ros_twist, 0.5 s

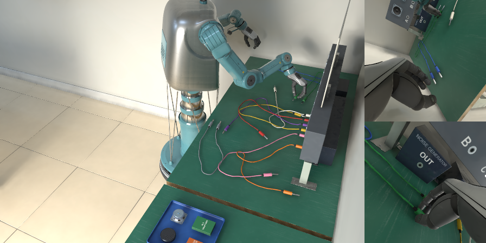R 572 -186 16, -2 -7 -100, 67 -74 4, 9, tips 15 32 125, 21 56 125, 4 56 125. L 440 240 133, 23 25 -94, -73 68 0, 25, tips 15 -27 124, 21 -66 125, 4 -67 125. Base. Camera -293 -1661 1114, 11 78 -62, 98 -17 -4

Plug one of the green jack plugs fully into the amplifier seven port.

right_twist: {linear: {x: -0.001, y: 0.000, z: 0.072}, angular: {x: 0.00, y: 0.00, z: 0.00}}
right_gripper: {position: 0.000}
right_thumb: {thumb_x: 0.001, thumb_y: 0.009, thumb_z: -0.003}
right_index: {index_x: -0.001, index_y: -0.007, index_z: -0.002}
right_middle: {middle_x: -0.001, middle_y: -0.006, middle_z: -0.001}
left_twist: {linear: {x: 0.000, y: 0.000, z: 0.000}, angular: {x: 0.00, y: 0.00, z: 0.00}}
left_gripper: {position: 0.024}
left_thumb: {thumb_x: 0.000, thumb_y: 0.000, thumb_z: 0.000}
left_index: {index_x: 0.000, index_y: 0.000, index_z: 0.000}
left_middle: {middle_x: 0.000, middle_y: 0.000, middle_z: 0.000}
cmd_vel: {linear: {x: 0.000, y: 0.000}, angular: {z: 0.000}}
